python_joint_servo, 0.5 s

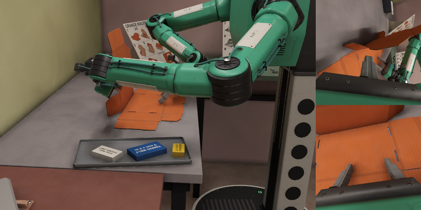R joints 75 16 -117 127 24 -102 127, 426 -35 18, 67 -8 -74, -12 -99 0, 80. L joints 55 54 -62 90 128 -63 -10, 600 201 132, -3 -88 -48, -43 -42 80, 0. Torso joints 645. Base. Camera 458 1380 465, -1 -95 -32, -100 1 1
right.servo_j([1.302, 0.272, -2.040, 2.219, 0.425, -1.774, 2.211])
right.gripper.move(0.080)
left.servo_j([0.962, 0.938, -1.086, 1.579, 2.238, -1.105, -0.182])
left.gripper.move(0.000)
torso.move(0.645)
base.move(0.000, 0.000, 0.000)

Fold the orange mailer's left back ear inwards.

right.servo_j([1.290, 0.284, -2.043, 2.206, 0.417, -1.739, 2.221])
left.servo_j([1.110, 0.855, -1.245, 1.504, 2.130, -1.213, 0.414])
torso.move(0.644)
